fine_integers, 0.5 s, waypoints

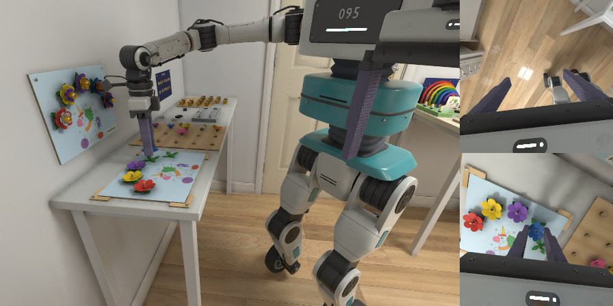R 555 -306 48, 0 0 -100, -39 -92 0, 36. L 385 275 217, 0 0 -100, 0 -100 0, 128. Base. Camera 686 353 352, -49 -75 -45, -84 54 2
55518,-30616,4782,-30752,6255,-25,3613,38547,27510,21683,-31415,-22,-8,12800,0,0,0

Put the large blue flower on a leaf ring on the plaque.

55530,-30640,2746,-30724,6384,-36,5333,38548,27511,21685,-31415,-21,-9,12800,-1,0,-2
